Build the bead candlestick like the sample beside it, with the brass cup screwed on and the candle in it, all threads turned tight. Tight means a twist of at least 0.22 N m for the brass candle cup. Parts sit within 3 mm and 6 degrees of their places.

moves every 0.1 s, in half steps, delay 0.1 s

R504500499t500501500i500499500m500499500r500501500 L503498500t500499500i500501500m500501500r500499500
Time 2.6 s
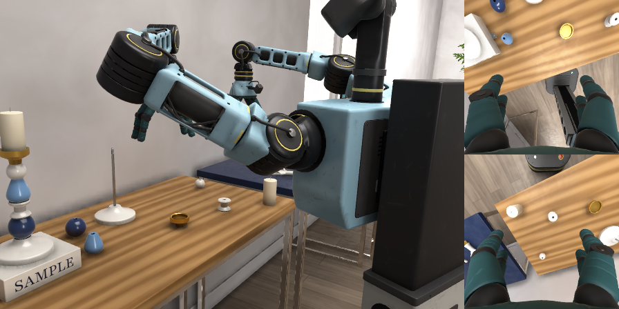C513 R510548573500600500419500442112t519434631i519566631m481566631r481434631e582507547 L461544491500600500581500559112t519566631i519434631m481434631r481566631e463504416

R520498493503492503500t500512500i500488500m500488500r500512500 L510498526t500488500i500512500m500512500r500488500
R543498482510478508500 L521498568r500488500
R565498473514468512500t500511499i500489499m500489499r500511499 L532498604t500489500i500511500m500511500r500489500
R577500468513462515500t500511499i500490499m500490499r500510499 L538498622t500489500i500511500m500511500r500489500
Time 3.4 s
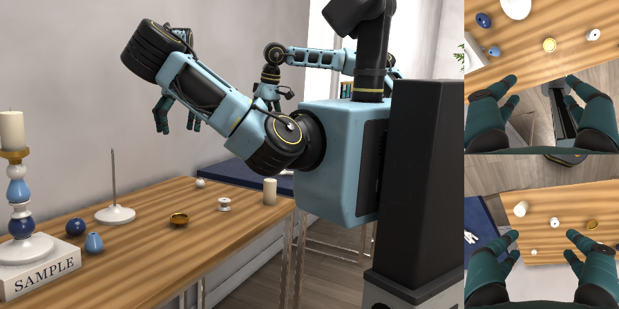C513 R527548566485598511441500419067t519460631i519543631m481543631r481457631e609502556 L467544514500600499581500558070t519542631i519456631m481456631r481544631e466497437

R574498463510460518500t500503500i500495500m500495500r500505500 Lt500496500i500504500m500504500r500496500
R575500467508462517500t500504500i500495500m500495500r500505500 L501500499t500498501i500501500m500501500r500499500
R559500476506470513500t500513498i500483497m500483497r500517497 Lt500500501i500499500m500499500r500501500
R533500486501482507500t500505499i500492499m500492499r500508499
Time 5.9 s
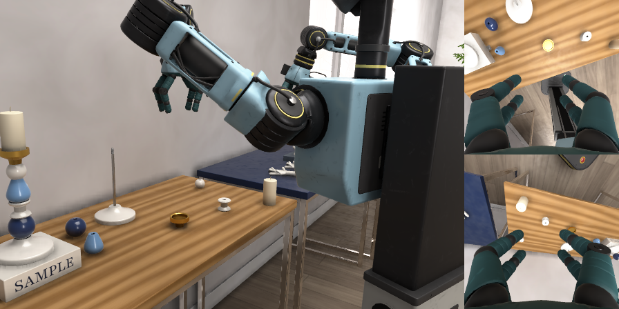C513 R543533558469595510467500406053t519465631i519535631m481535631r481465631e635495557 L467529513500600500581500559061t519538632i519461631m481461631r481539631e467483437

R503454497e499452501 L501454499e500452503
R503460497e500454503 L501460499e499454501
R502474496e500466503 L503474497e497466503
hold
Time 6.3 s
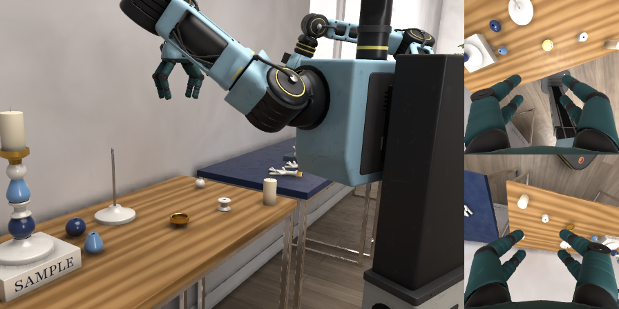C513 R543525558469595510467500406053t519465631i519535631m481535631r481465631e635486557 L467521513500600500581500558061t519538632i519461631m481461631r481539631e467474437

R501498499 L500498497
hold
hold
hold
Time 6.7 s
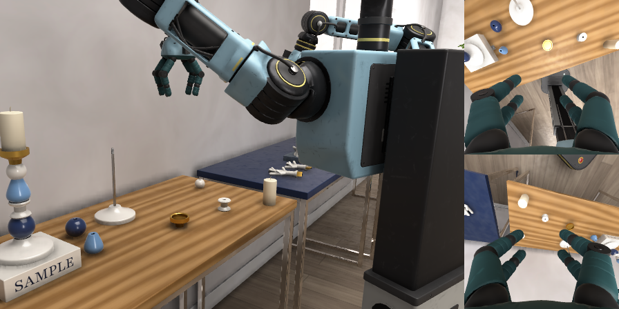C513 R543524558469595510467500406053t519465631i519535631m481535631r481465631e635484557 L467520513500600500581500558061t519538632i519461631m481461631r481539631e467472437

hold
B503501504
B512503512
B522505523
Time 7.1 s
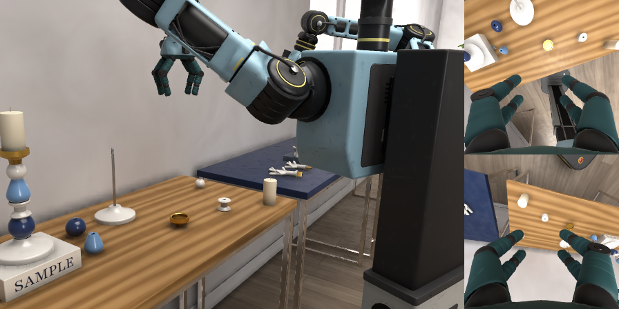C513 R542524558469595510468500405053t519465631i519535631m481535631r481465631e635484557 L466519513500600500581500559061t519538632i519461631m481461631r481539631e466472437

B532507533
B539509541
B545511547
B549513551
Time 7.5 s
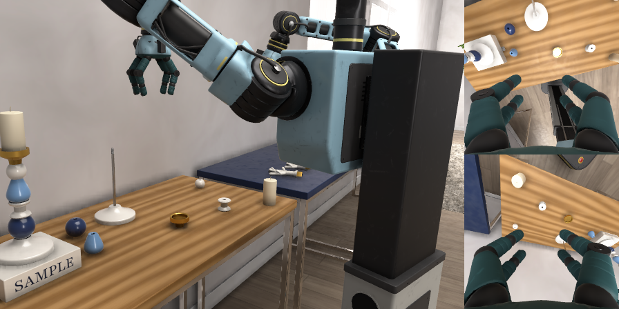C513 R518524564468595507478499402053t519465631i519535631m481535631r481465631e614484571 L448520511500600500574500567061t519538632i519461631m481461631r481539631e458472435

B550513552
B548512551
B545511547
B540510542
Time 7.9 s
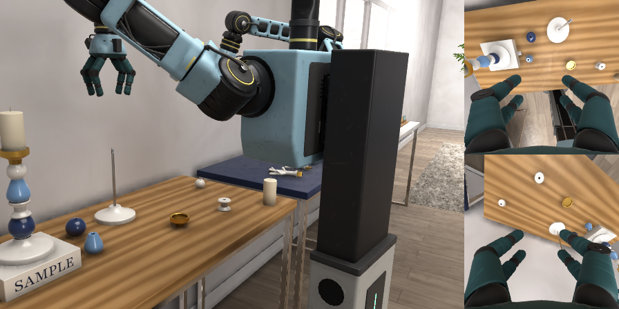C513 R483524566468595502494500400053t519465631i519535631m481535631r481465631e577484588 L422520503500600500562500578061t519538632i519461631m481461631r481539631e444472429

B532508534
B523506524
R507496497 B513503513
hold
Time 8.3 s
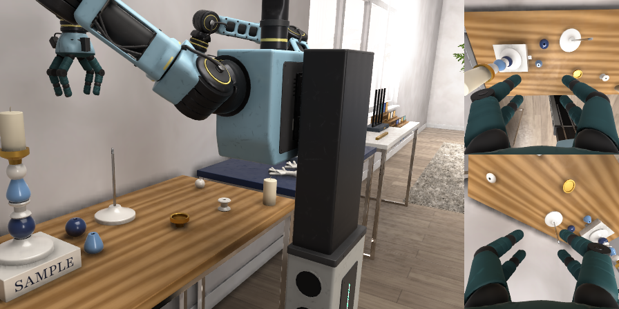C513 R462524565468595499503500400053t519465631i519535631m481535631r481465631e551484596 L407520496500600500555500584061t519538632i519461631m481461631r481539631e436472424

hold
hold
L501500502
hold
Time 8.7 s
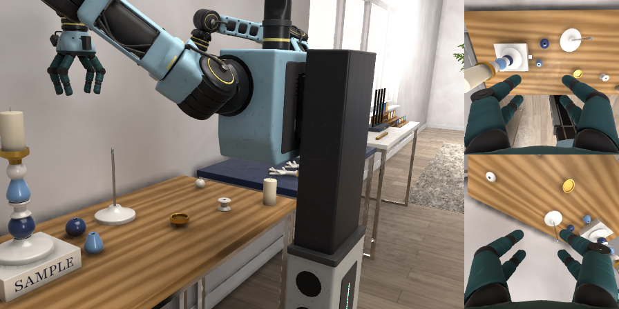C513 R463523565467595499503500400053t519465631i519535631m481535631r481465631e549484597 L409519496500600500555500584061t519538632i519461631m481461631r481539631e435472424

hold
hold
hold
hold
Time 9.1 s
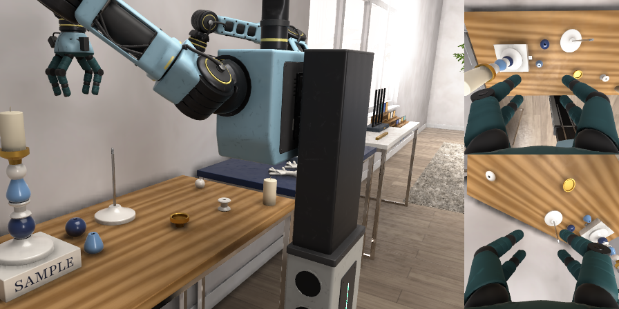C513 R462524565468595499503500400053t519465631i519535631m481535631r481465631e549484597 L407520496500600500555500584061t519538632i519461631m481461631r481539631e435472424

hold
hold
hold
R517538500500488504500 L500534504496526495500
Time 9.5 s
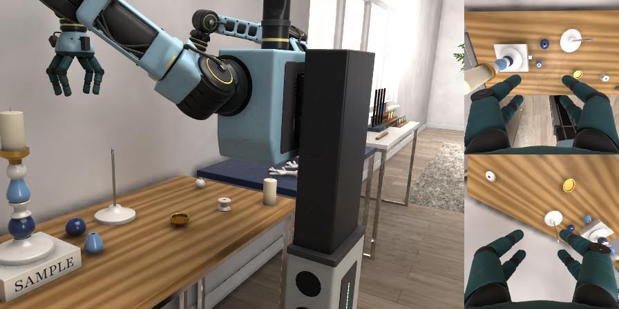C513 R462524565468595499503500400053t519465631i519535631m481535631r481465631e549484597 L408520496500600500555500584061t519538632i519461631m481461631r481539631e435472424

R535578502500478511500 L497568510491552488500
R546608504499470513500 L495594515486570486500
R550614507499468513500 L494600517484574487500
R549612505496468512500 L494600517483574489500e477534556
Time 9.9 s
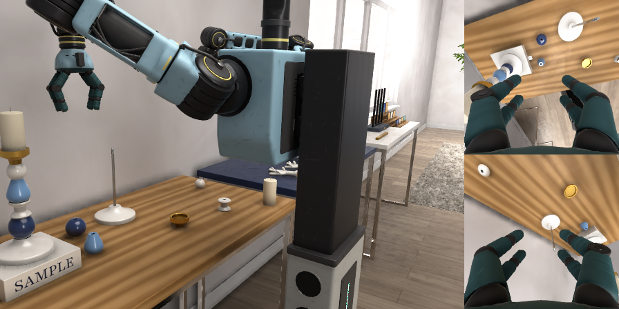C513 R467537566462592494516500401053t519465631i519535631m481535631r481465631e556491600 L407532498506600493578500563061t519538632i519461631m481461631r481539631e431477428

R548612503496468512500 L495600515482574492500e481534561
R548610501496468512500 L495598515483574494500e485534561
R548612501496468512500 L497598514481574496500
R548612503494468513500 L495598515482574498500
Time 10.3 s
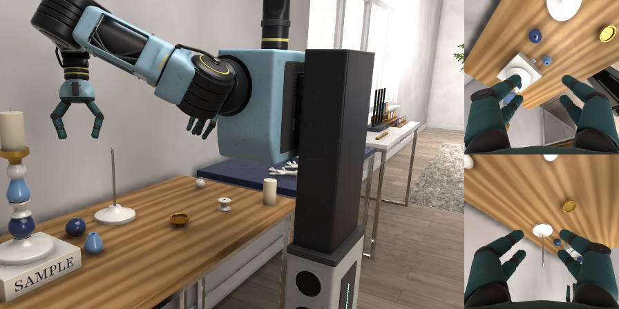C513 R476558566457589483536500407053t519465631i519535631m481535631r481465631e570504601 L405550501505598479598500521061t519538632i519461631m481461631r481539631e427483439

R546612504494468513500 L495600515481574501500
R546612504494468511500 L495600515482574503500
R548610503494468511500 L497598514481574505500
R553606503494470511500 L496598512482574509500e496552545
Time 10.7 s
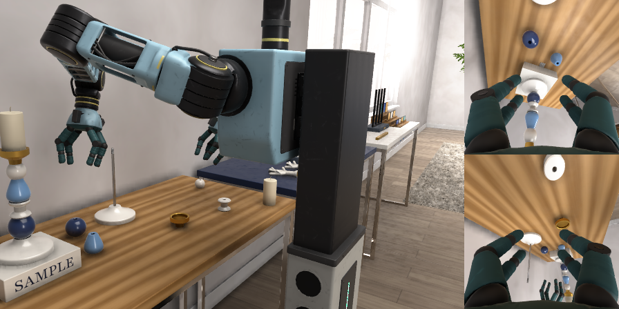C513 R484579567455585471554499416053t519465631i519535631m481535631r481465631e580513598 L404568503492594467597499475061t519538632i519461631m481461631r481539631e426491449

R557600504494470511500 L496598512483574511500
R564586505495472508500 L496598512485574512500e496560527
R566570504495474508500 L496598517486574514500e499558526
R546542504498482505500 L493596522489574515500e500564522
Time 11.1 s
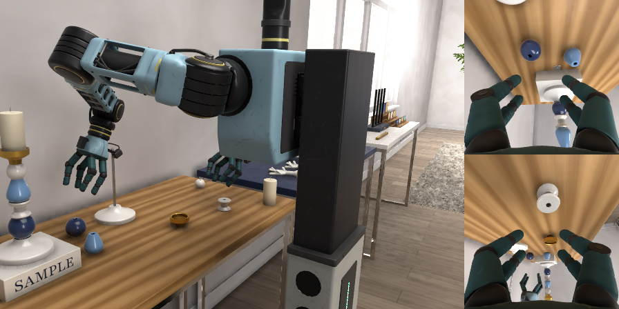C513 R494596568456580459569500427053t519465631i519535631m481535631r481465631e585516596 L402586506471589465576499435061t519538632i519461631m481461631r481539631e425500457

L489586528491570516500e501564519
L491556521494548511500e500550511
R501498497 L495526508498524507500e501524502
R501498497500500500500
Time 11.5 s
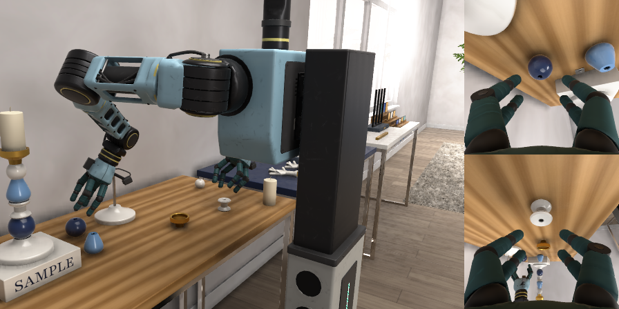C513 R498600568458579455573500431053t519465631i519535631m481535631r481465631e587517595 L400600511452584474546499411061t519538632i519461631m481461631r481539631e425511460

hold
R501498497 L501498497
hold
hold
R499500496 L497500497
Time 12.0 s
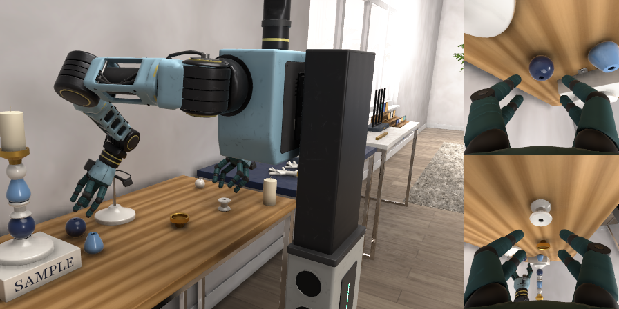C513 R499600568457579455573500431053t519465631i519535631m481535631r481465631e588517595 L400600511451584475545500411061t519538632i519461631m481461631r481539631e425512460

R498500494
L499500496
hold
hold
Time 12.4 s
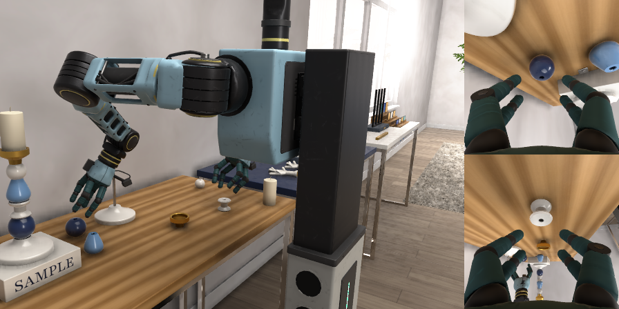C513 R498600568457579455573500431053t519465631i519535631m481535631r481465631e587517595 L400600511451584475545500411061t519538632i519461631m481461631r481539631e425512460

L495524493
L490546491
L487560490e503554501
R499498498 L487558490
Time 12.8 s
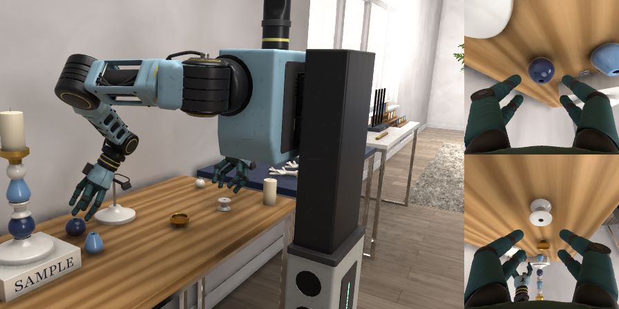C513 R498600568457579455573500431053t519465631i519535631m481535631r481465631e587517595 L399604510451584475545500411061t519538632i519461631m481461631r481539631e425514461

L489550489
L493538492
L498524494
hold
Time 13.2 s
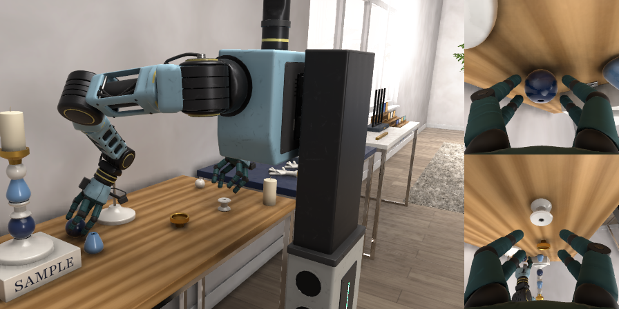C513 R498600568458579455573500431053t519465631i519535631m481535631r481465631e587517595 L397613509451584475545500411061t519538632i519461631m481461631r481539631e426522461

hold
hold
Lt500496500i500505500m500505500r500495500
hold
Lt500496500i500505500m500505500r500495500
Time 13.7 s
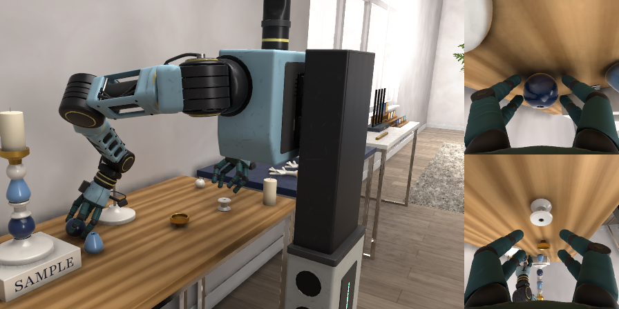C513 R498600568457579455573500431053t519465631i519535631m481535631r481465631e587517595 L397615509451584475545500411059t519538632i519462631m481462631r481538631e426523461

Lt500495500i500505500m500505500r500495500
Lt500495500i500505500m500505500r500495500
Lt500494500i500505500m500505500r500495500
Lt500494500i500505500m500505500r500495500
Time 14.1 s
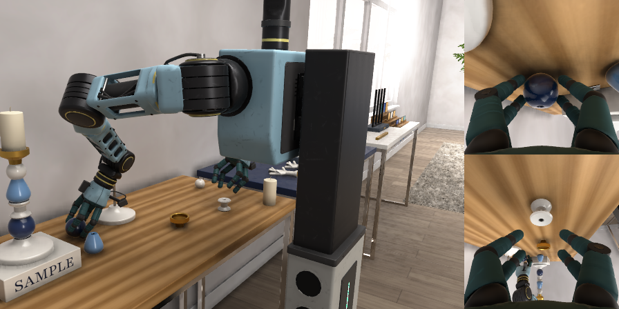C513 R498600568458579455573500431053t519465631i519535631m481535631r481465631e587517595 L397615509451584475545500411047t519532632i519468631m481468631r481532631e426523461

Lt500494500i500501500m500506500r500494500
Lm500506500r500494500
Lt500496499i500505499m500505499r500496499
Lt500493497i500513497m500511497r500491497
